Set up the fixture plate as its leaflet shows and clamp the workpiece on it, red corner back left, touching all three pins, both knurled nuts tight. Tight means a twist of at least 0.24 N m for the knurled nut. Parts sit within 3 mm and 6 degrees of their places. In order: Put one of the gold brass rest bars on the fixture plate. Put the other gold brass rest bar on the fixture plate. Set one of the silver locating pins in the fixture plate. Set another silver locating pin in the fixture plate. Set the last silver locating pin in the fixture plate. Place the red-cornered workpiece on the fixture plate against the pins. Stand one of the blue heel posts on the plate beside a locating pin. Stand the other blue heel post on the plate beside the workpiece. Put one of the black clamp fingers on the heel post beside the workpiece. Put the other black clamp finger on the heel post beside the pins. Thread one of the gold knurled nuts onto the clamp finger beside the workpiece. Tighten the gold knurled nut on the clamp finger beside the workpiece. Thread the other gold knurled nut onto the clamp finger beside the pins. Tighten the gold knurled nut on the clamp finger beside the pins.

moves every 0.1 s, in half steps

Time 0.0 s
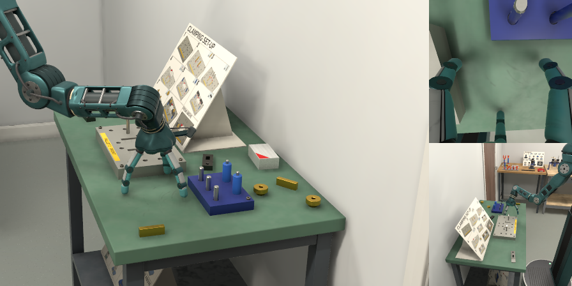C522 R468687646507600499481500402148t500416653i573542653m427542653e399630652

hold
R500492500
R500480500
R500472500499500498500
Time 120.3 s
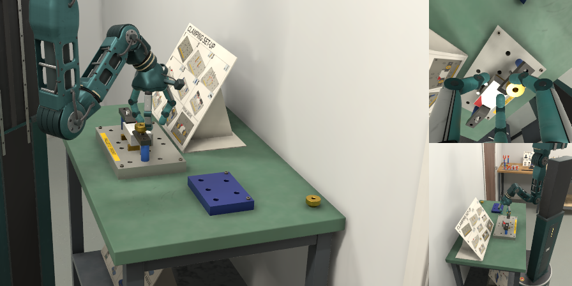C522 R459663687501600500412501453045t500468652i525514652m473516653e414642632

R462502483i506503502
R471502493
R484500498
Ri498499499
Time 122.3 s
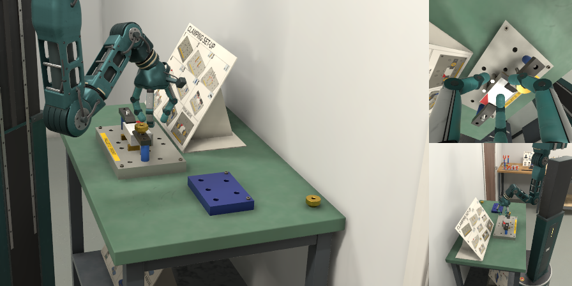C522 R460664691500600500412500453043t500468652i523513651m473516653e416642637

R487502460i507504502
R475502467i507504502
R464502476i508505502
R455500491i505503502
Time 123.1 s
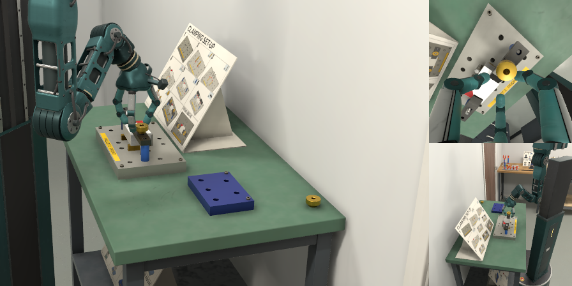C522 R449664690500600500412500453050t500468652i533519654m473516653e412641629

R505500541i495497499
R518498538i492496498
R538498532i490494498
R554500518i490494497
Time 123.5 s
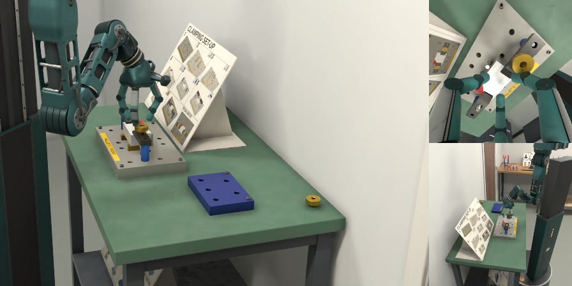C522 R452663697500600500411500454044t500468652i525514652m473516653e415642636

R559502496
R545502474
R525500461i502501501
R502498458i504502502
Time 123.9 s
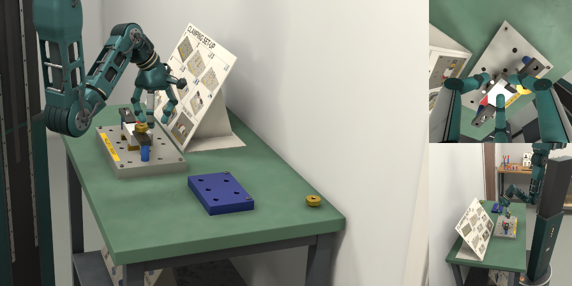C522 R461664691500600500412500453042t500468652i522513651m473516653e416642636

R485498461i505503502
R476502469
R465504478i508504502
R455502491i505503501
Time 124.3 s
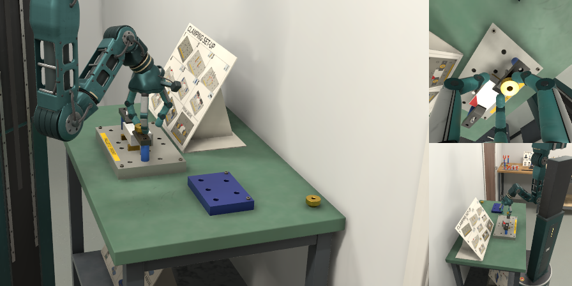C522 R456664685500600500412500453048t500468652i530517653m473516653e412641630

R454500504
R462500518i499499500
R476500530i497499499
R492500538i497498499
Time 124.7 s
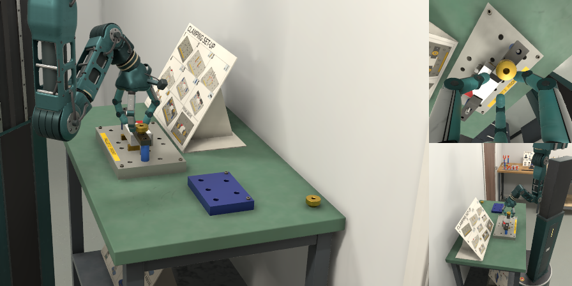C522 R449664690500600500412500453049t500468652i531518653m473516653e412641629

R507500541i496498499
R520500537i494496499
R537500530i492495498
R550500515i493496498
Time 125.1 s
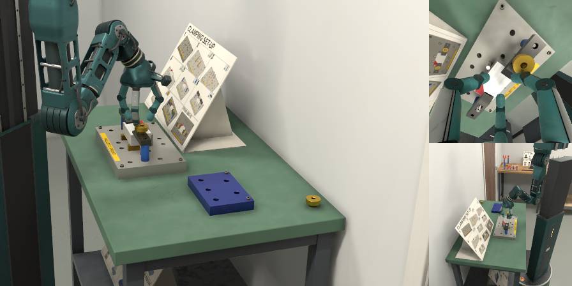C522 R452664697500600500411500454045t500468652i525515652m473516653e415642637

R557502495
R546502476
R525502461i503502502
R501500456i504502502
